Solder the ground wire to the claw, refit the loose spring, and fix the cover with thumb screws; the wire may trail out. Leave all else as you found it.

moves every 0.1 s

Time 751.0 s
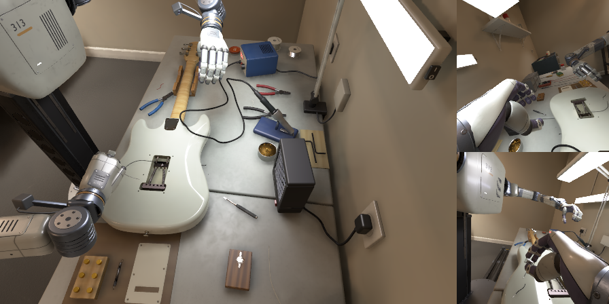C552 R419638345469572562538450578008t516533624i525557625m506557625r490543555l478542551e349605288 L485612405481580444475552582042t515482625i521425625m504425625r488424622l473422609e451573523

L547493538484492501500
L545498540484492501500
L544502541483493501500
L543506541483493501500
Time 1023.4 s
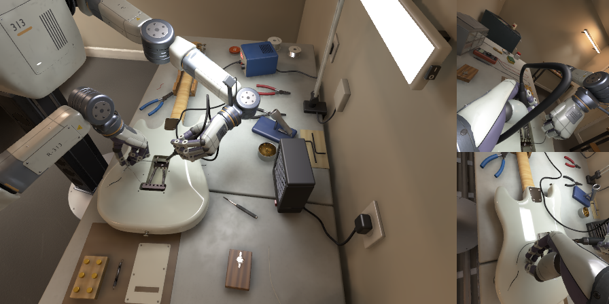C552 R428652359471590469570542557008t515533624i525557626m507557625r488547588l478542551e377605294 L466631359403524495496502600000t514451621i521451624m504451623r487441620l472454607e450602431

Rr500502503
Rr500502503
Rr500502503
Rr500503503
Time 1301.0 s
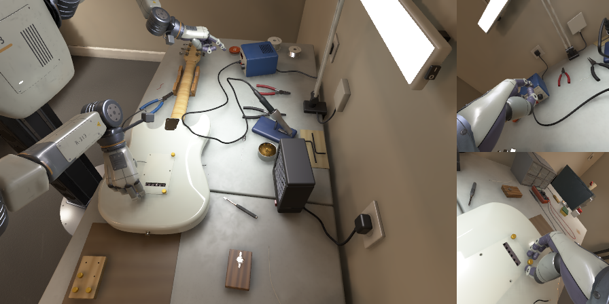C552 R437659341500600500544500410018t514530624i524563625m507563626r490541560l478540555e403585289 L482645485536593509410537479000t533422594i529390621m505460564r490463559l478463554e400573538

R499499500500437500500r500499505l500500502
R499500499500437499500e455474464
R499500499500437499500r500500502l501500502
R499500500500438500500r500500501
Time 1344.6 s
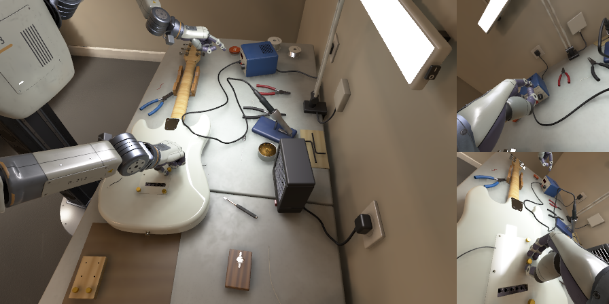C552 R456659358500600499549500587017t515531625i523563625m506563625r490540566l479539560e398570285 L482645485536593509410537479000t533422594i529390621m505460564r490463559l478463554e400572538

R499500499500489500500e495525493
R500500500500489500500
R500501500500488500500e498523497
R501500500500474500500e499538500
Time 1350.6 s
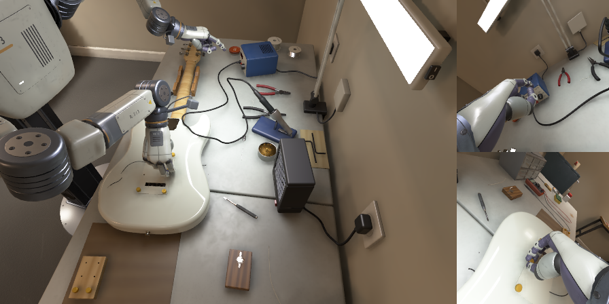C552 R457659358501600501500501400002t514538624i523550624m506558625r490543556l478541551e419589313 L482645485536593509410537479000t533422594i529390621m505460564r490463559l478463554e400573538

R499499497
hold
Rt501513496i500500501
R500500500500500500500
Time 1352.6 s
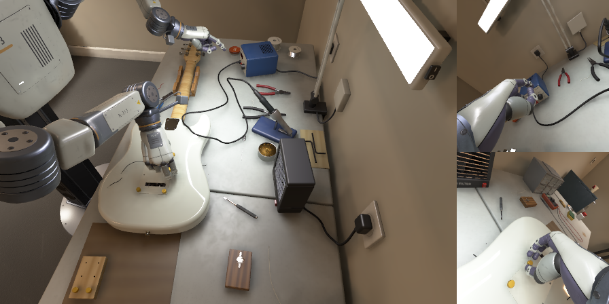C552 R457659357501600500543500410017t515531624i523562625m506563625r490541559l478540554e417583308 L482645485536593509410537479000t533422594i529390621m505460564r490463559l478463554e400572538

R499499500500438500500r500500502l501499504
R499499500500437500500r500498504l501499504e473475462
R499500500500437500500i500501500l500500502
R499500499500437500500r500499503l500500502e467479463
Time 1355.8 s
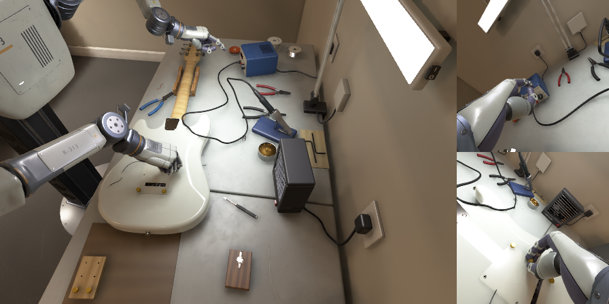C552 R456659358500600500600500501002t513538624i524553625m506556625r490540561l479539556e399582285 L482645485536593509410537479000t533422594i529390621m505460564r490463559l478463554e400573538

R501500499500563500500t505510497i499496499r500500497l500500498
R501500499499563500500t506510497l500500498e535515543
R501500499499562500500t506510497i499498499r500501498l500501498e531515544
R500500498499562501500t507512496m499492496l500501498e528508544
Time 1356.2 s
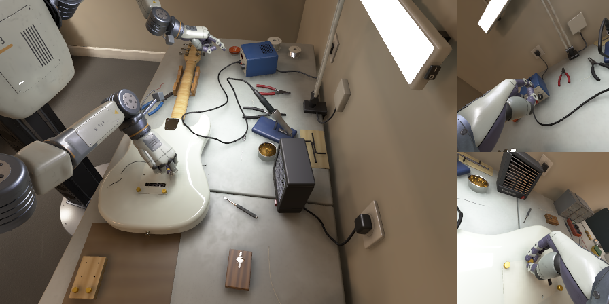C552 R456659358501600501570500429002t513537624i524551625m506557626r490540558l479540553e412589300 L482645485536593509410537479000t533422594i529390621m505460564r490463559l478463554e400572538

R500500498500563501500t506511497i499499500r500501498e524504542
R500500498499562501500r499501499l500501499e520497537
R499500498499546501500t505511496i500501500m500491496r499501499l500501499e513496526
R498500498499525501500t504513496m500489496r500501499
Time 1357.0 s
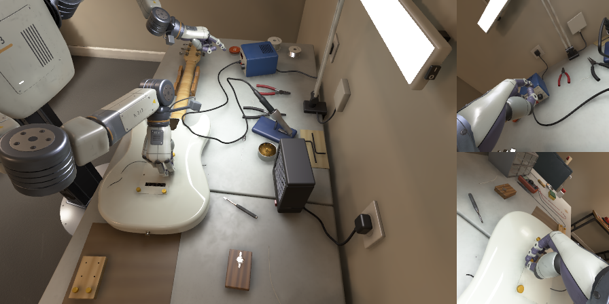C552 R457659358501600500496500400000t517539624i523549624m506558626r490543556l478542551e420589315 L482645485536593509410537479000t533422594i529390621m505460564r490463559l478463554e400572538

Rm499488494
hold
hold
R500500500500500500500
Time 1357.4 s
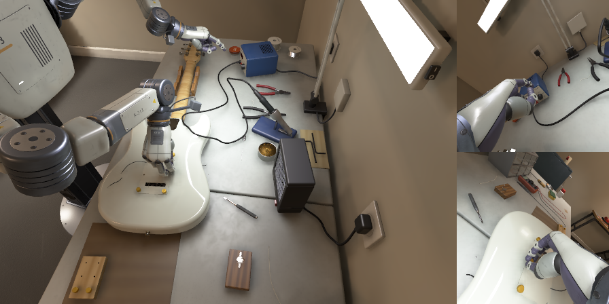C552 R457659358501600500496500400000t517539624i523550624m506558626r490543556l478542551e420589315 L482645485536593509410537479000t533422594i529390621m505460564r490463559l478463554e400572538

hold
Rt500512496i500502501m500489494
hold
Rt500510496m499490495
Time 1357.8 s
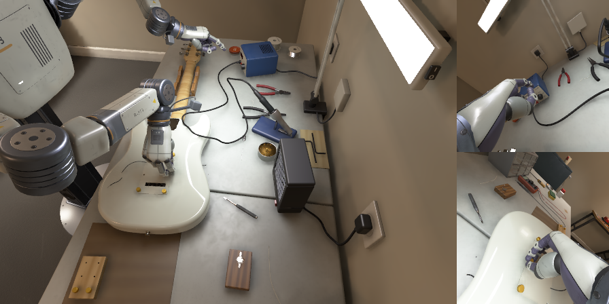C552 R457659358501600499496500400000t516539624i523550624m507559626r490543556l478542551e420589315 L482645485536593509410537479000t533422594i529390621m505460564r490463559l478463554e400572538

R499500499500499500500t500504499i500501500m499495498
R498500497500498500500t500499500m499500500
R497500497500497500500t500497500i500503500m500502500
R497501498500496500500t500496500i501506500m500504500
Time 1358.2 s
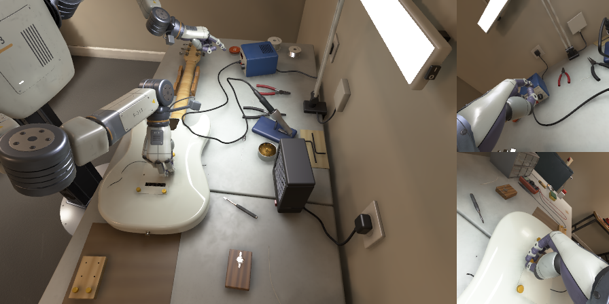C552 R457659358501600500498500400003t516537624i523550624m506559626r490543556l478542551e420589315 L482645485536593509410537479000t533422594i529390621m505460564r490463559l478463554e400572538

R498501498500480501500t500493499i502512501m500506499r500498504l500498503
R498501499500459501500t499493500i501513501m500503499r500499504l500499503
R499500499500443500500t499497500i500510501m501502500r500498507l501498506e488476472
R499499500500438499500i499503501m501499500l501500503
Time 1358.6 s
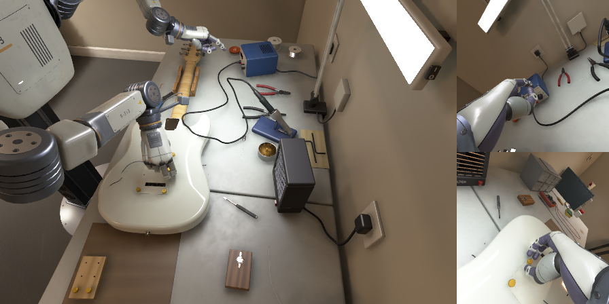C552 R456659358500600500539500408019t515530624i524564625m506564625r490541560l478540554e418585309 L482645485536593509410537479000t533422594i529390621m505460564r490463559l478463554e400572538

R499499500500438500500i499502501r500499506l501499505e479473464
R499500500500438500500t500506499i499498500m500497499r500500503
R499500499500438500500t500501500i500498500m499500500r500500502l500500502e469477459
R499500499500438500500t500499500l500500501
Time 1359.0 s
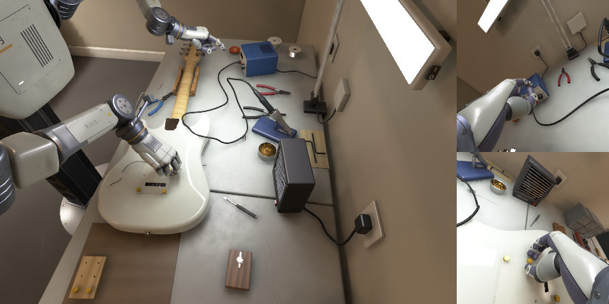C552 R456660358500600499593500464014t515533624i523564625m506562625r490540566l479539559e409576295 L482645485536593509410537479000t533422594i529390621m505460564r490463559l478463554e400572538

R500499499500437500500m500501500e470475470
R500500500501439500500
R501499499501448500500e487467494
R501499500501461500500
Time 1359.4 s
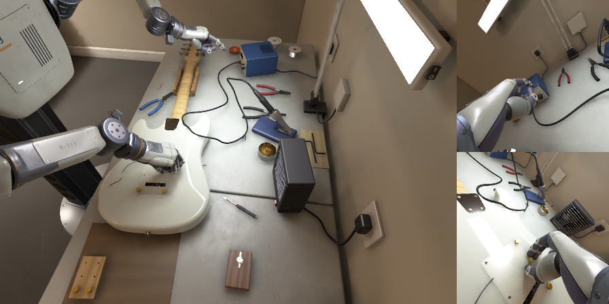C552 R455660357500600499592500540017t515531624i524564626m506563625r490540566l479539560e400566287 L482645485536593509410537479000t533422594i529390621m505460564r490463559l478463554e400572538

R501499500501471500500
R500500501501475500500e509468520
R500500499501476500500e513466529
R502499499500483500500
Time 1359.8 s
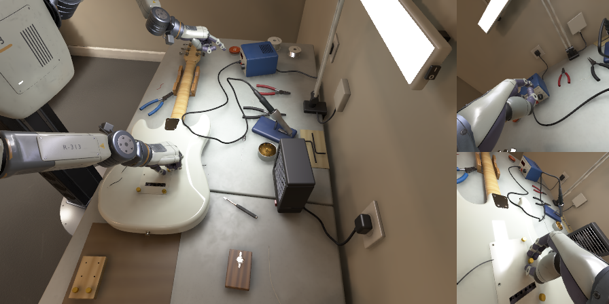C552 R455660357500600500572500569017t515531624i524563625m506563625r490540566l479539560e402554294 L482645485536593509410537479000t533422594i529390621m505460564r490463559l478463554e400572538

hold
hold
hold
hold
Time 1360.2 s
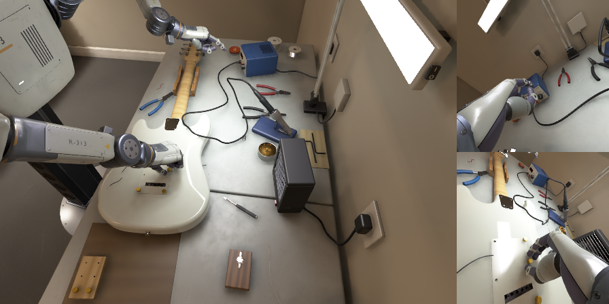C552 R456659357500600500567500574017t515531624i524563625m506563625r490540566l479539560e405549299 L482645485536593509410537479000t533422594i529390621m505460564r490463559l478463554e400573538

hold
R500501501500501500500t500503500i500495500m500496500
R499500501500502500500t500504500e495511487
R499500500500503500500i500494500m500495500e494513485
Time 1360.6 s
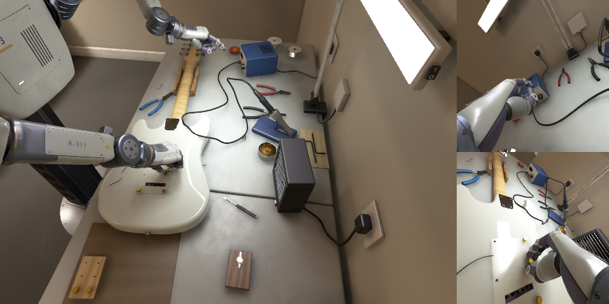C552 R456659358500600499568500573012t515533624i524559626m506560625r490540566l479539560e404551297 L482645485536593509410537479000t533422594i529390621m505460564r490463559l478463554e400572538

R500499499500503500500t500503500i500494500m500495500
R500500500500503500500t500503500i500494500m500495500
R500501501500505500500t500503501i500499500m500501500
R498502501500517500500t499500500i499498499m500499499
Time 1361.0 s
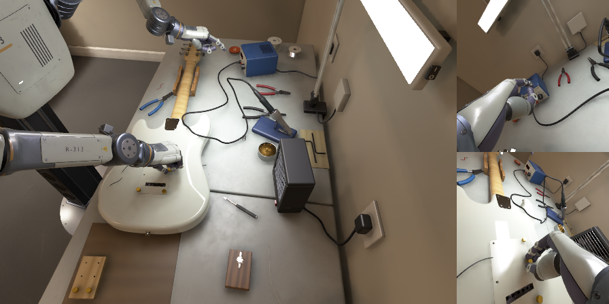C552 R456659358500600499571500570005t515535625i524555626m506557626r490540566l479539560e402555293 L482645485536593509410537479000t533422594i529390621m505460564r490463559l478463554e400572538

R498502500500531500500t500504498i499496498m500497498r500500499l500500499e481559465
R500500498500543500500t502509497i499493498m500493498r500500497l500500497
R501500499500552499500t502512496i499493498m499491497l501500497e502544496
R501500500500559499500t501510497r500500497
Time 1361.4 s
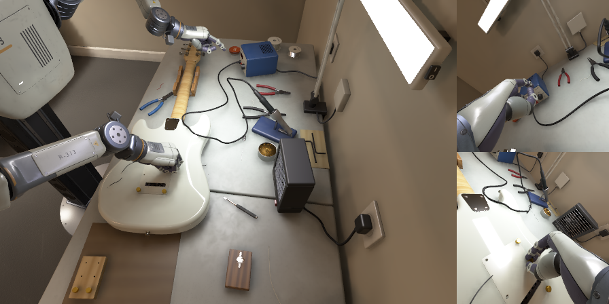C552 R455660358499600500595501530002t515538624i524552625m507558626r490540564l479539557e397575284 L482645485536593509410537479000t533422594i529390621m505460564r490463559l478463554e400572538

R501500500500562499500i498493498m499490496r500500497l501501498e526528524
R501500499500562500500t503509497i498496499l500500498
R501500499500563500500t504507498i499499499m500491496r500500497l500500498e534521541
R501500499499564500500t505508498i500501500m500493497l500500498
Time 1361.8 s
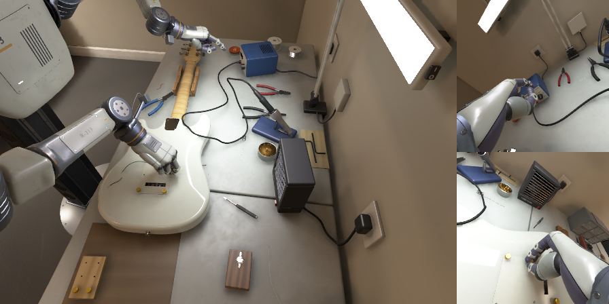C552 R456659358501600501588500452000t512538623i523548624m506558626r490540561l479540555e408585295 L482645485536593509410537479000t533422594i529390621m505460564r490463559l478463554e400572538

R500501498499562501500t505510497m499491496r500501497l500501498e527521543
R500501497499562501500t505511496l500501498e523513540
R500501497500562501500m499488494r500501498l500501498e520504537
R500501497499556501500m500488494e517494532
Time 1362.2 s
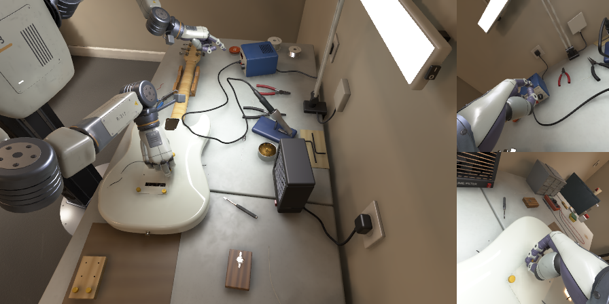C552 R456659359501600500528500404000t513539623i522545623m506558626r490541558l478541552e417590310 L482645485536593509410537479000t533422594i529390621m505460564r490463559l478463554e400572538

R499500497499536501500i501505502r499501499l500501499
R499500497499516500500m500489495
Rt503509497i502507503r500501499
Rr500501499
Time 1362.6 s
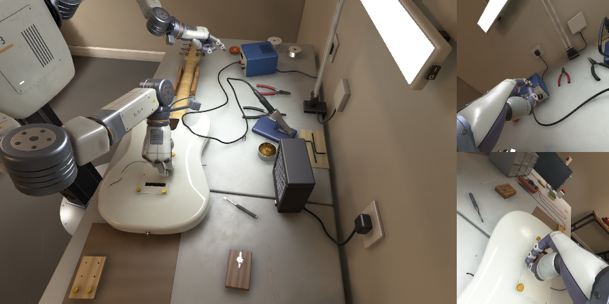C552 R456659359501600500496500400000t512539623i522544622m507558626r490542557l478542551e420589315 L482645485536593509410537479000t533422594i529390621m505460564r490463559l478463554e400573538

R499500499500500500500
hold
hold
Rm498487494
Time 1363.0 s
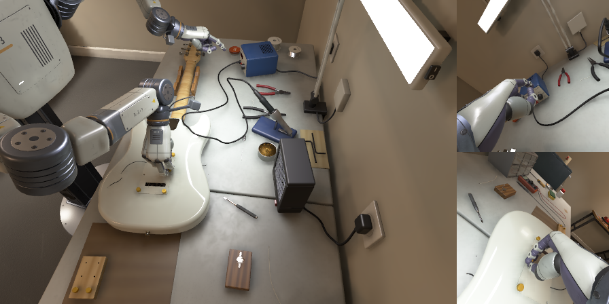C552 R456659359501600499496499400000t512540623i522544622m507559626r490543556l478542551e420589315 L482645485536593509410537479000t533422594i529390621m505460564r490463559l478463554e400572538

Ri502508503
R500500500500500500500m499486493
Ri500501500m500491496
R500500499
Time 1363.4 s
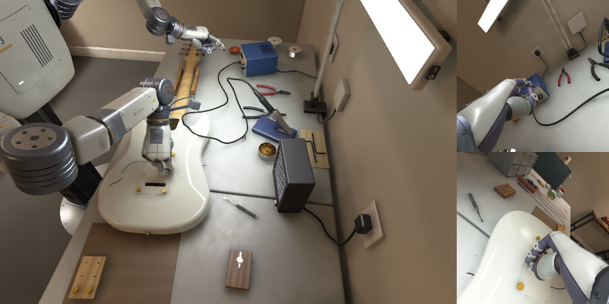C552 R456659359501600499495499400000t512541622i523545623m506557626r490543556l478542551e420590316 L482645485536593509410537479000t533422594i529390621m505460564r490463559l478463554e400572538

Rm500491496
R500500498t504507498i500501501
R499500497t503501499i502507502m500496497r500499502l500499501
R499500496t502493501i502514503m501502499r500498506l500499504
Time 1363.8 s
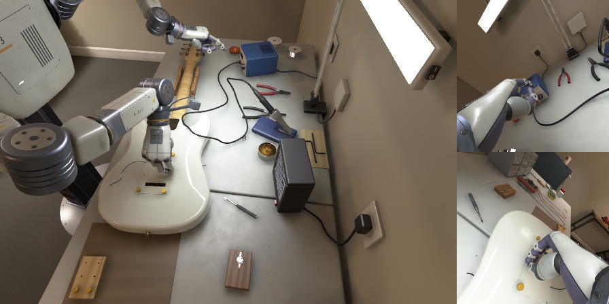C552 R456659359501600499496500400000t512540623i522545622m506558626r490542556l478542551e420589315 L482645485536593509410537479000t533422594i529390621m505460564r490463559l478463554e400572538

R499500496500499501500t502490502i503516503m501505500r500498509l501498508
R499500496i503520504m501505500
Ri503522505r500500504
Ri502520504m500501499
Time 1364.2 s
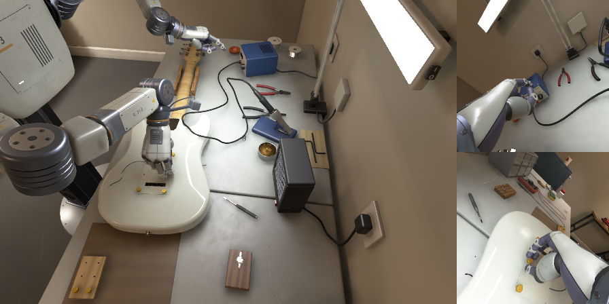C552 R456659358500600499496499400018t514531625i525563625m507563626r490540565l479540559e420589315 L482645485536593509410537479000t533422594i529390621m505460564r490463559l478463554e400572538

Rt501500500i499503501
Ri498496500m500499500
Ri499493499
R500496500l500499500
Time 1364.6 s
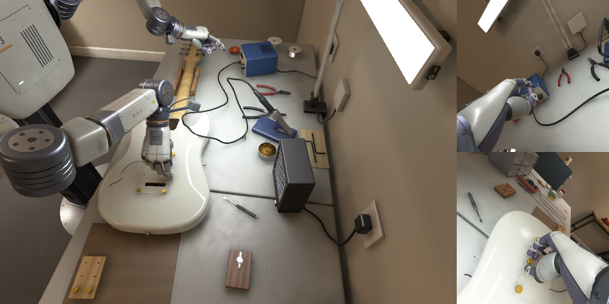C552 R456659358500600499496499400018t515530625i524564626m506563625r490540566l479540559e420589315 L482645485536593509410537479000t533422594i529390621m505460564r490463559l478463554e400573538

R500485499e501482498
R498475496500495500500e499469492
R494471487500481500500e492467477
R488476477500466500500e480474461
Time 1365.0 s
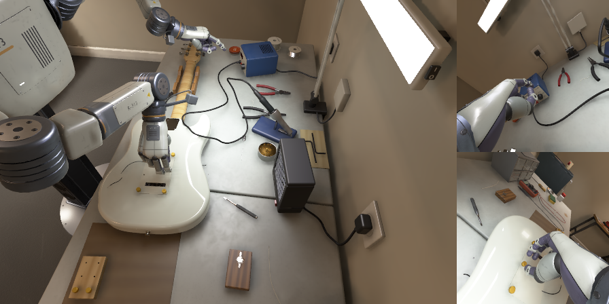C552 R455652356500600500504500400017t515530625i524563625m506563625r490540566l479539559e419581312 L482645485536593509410537479000t533422594i529390621m505460564r490463559l478463554e400573538

R484486468500453500500e468478446
R482496464500448500500e458479440
R482499464500446500500e448479438
R481500464500446500500e436482437
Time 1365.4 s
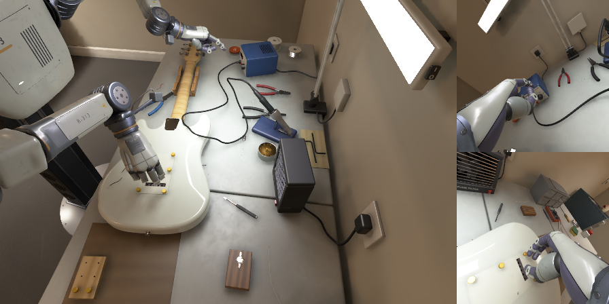C552 R449649344500600500563500422017t515530625i524563625m506563625r490540566l479539559e405573291 L482645485536593509410537479000t533422594i529390621m505460564r490463559l478463554e400572538

R481500465500446500500e425487439
R481500465500446500500e416490445
R482499465500447500500e413493455
R483500467500450500500e420495468
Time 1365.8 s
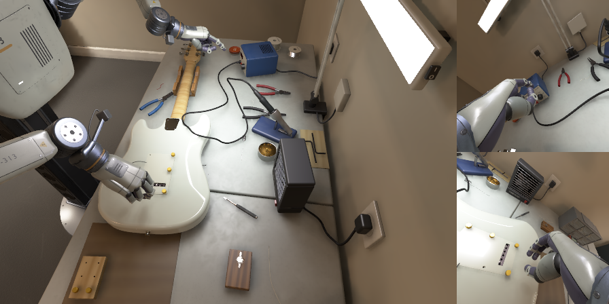C552 R442649331500600500598500481017t515530625i524563625m506563625r490540566l479539559e375569271 L482645485536593508410537479000t533422594i529390621m505460564r490463559l478463554e400572538

R486500471500457500500e436494480
R489500476500464500500e454491489
R490499479500468500500e469487496
R491499480500470500500e477486498
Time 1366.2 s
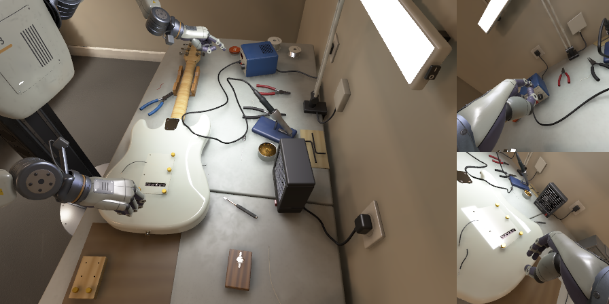C552 R436649322499600499595501530017t515530625i524563625m506563625r490540566l479539559e356566266 L482645485536593509410537479000t533422594i529390621m505460564r490463559l478463554e400573538

R493499482500473499500e482494498
R493500483500475499500e484507497
R493501484500476500500e483519495
R491501483500474500500e483525495
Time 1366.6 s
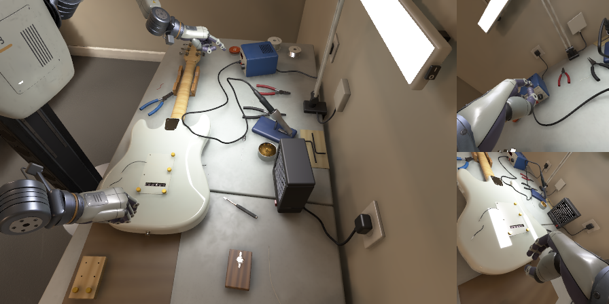C552 R434649315500600499581500559017t515530625i524563625m506563625r490540566l479539559e349567265 L482645485536593509410537479000t533422594i529390621m505460564r490463559l478463554e400572538

R489500480500469500500e486528496
R488500477500464500500e492527497
R486500474500458500500e500521498
R485500470500453500500
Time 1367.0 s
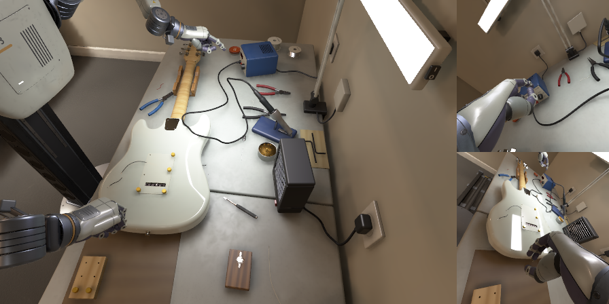C552 R429649307500600499548500588017t515530625i524563625m506563625r490540566l479539559e346576264 L482645485536593509410537479000t533422594i529390621m505460564r490463559l478463554e400572538

R483500467500448500500
R483500465500445500500
R482501465499445500500e529499504
R482501464499445500500e529497504
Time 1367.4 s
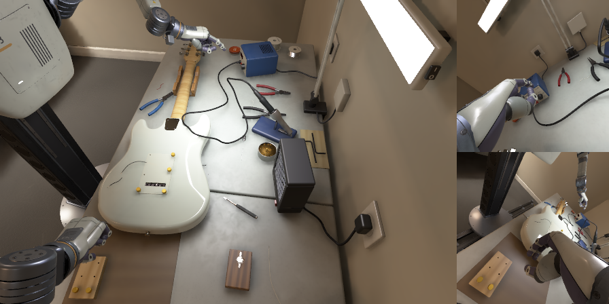C552 R422649295501600501483500599017t515530625i524563625m506563625r490540566l479539559e353578265 L482645485536593509410537479000t533422594i529390621m505460564r490463559l478463554e401572538

R483509464498450501500e526498505
R487525466499461501500e522505504
R491538471498475501500e519510504
R495539478499487500500
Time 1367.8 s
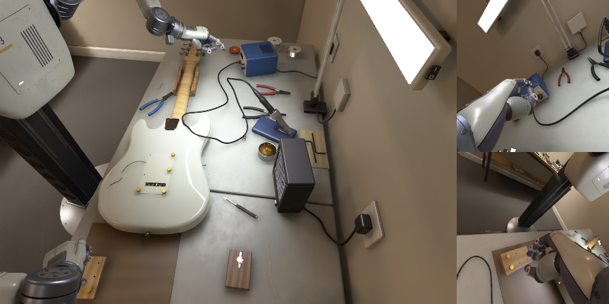C552 R417656282501600501436500577017t515530625i524563625m506563625r490540566l479539559e361579266 L482645485536593509410537479000t533422594i529390621m505460564r490463559l478463554e400573538

R498530487
R499515495499499500500
R500505499
hold
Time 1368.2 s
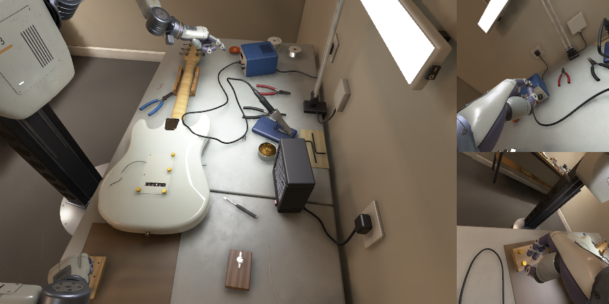C552 R416664279500600500433500574017t515530625i524563625m506563625r490540566l479539559e363582266 L482645485536593509410537479000t533422594i529390621m505460564r490463559l478463554e400573538

hold
R500507499
R500514499
R500517499
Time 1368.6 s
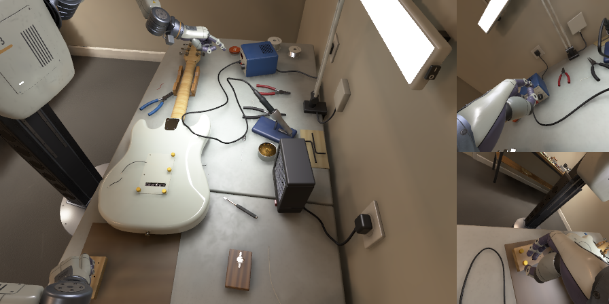C552 R416666279500600500433500574017t515530625i524563625m506563625r490540566l479539559e364583267 L482645485536593509410537479000t533422594i529390621m505460564r490463559l478463554e400573538

R501513499
R500510500
R500508500
R500506500
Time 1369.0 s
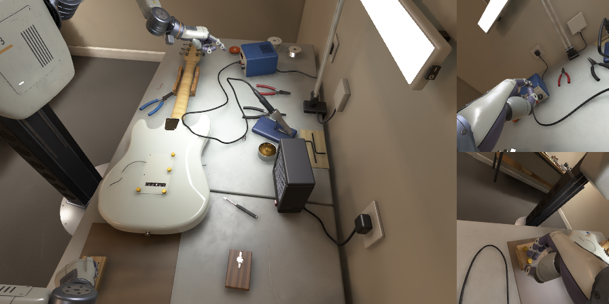C552 R416670279500600500433500574017t515530625i524563625m506563625r490540566l479539559e365585267 L482645485536593509410537479000t533422594i529390621m505460564r490463559l478463554e400573538

hold
hold
hold
Rt500505500i500495500m500495500
